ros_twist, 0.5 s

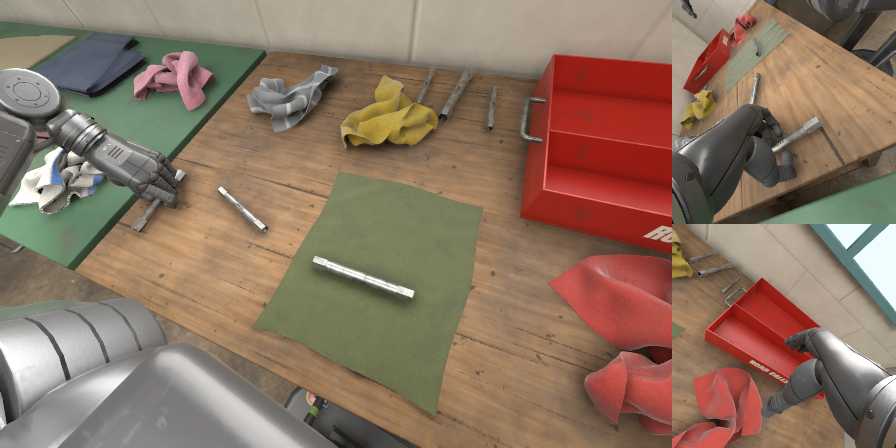R 458 -221 1004, 0 0 -100, 99 10 0, 96, tips 15 -12 123, 21 106 124, 4 106 125, -13 107 122, -28 104 102. L 260 524 796, 0 0 -100, -14 99 0, 14, tips 17 -26 106, 17 -68 107, 6 -43 74, -10 -40 66, -21 -39 60. Base. Head 30 47. Camera 176 41 1193, 40 34 -85, 49 -87 -12

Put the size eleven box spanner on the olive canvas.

right_twist: {linear: {x: 0.000, y: 0.000, z: 0.000}, angular: {x: 0.00, y: 0.00, z: 0.00}}
right_gripper: {position: 0.096}
right_thumb: {thumb_x: 0.000, thumb_y: 0.000, thumb_z: 0.000}
right_index: {index_x: 0.000, index_y: 0.000, index_z: 0.000}
right_middle: {middle_x: 0.000, middle_y: 0.000, middle_z: 0.000}
right_ring: {ring_x: 0.000, ring_y: 0.000, ring_z: 0.000}
right_little: {little_x: 0.000, little_y: 0.000, little_z: 0.000}
left_twist: {linear: {x: 0.000, y: 0.000, z: 0.000}, angular: {x: 0.00, y: 0.00, z: 0.00}}
left_gripper: {position: 0.004}
left_thumb: {thumb_x: 0.002, thumb_y: -0.007, thumb_z: 0.000}
left_index: {index_x: 0.001, index_y: 0.012, index_z: 0.000}
left_middle: {middle_x: 0.000, middle_y: 0.000, middle_z: 0.000}
left_ring: {ring_x: 0.000, ring_y: 0.000, ring_z: 0.000}
left_little: {little_x: 0.000, little_y: 0.000, little_z: 0.000}
cmd_vel: {linear: {x: 0.000, y: 0.000}, angular: {z: 0.000}}
head: {pan: 0.00, tilt: 0.00}
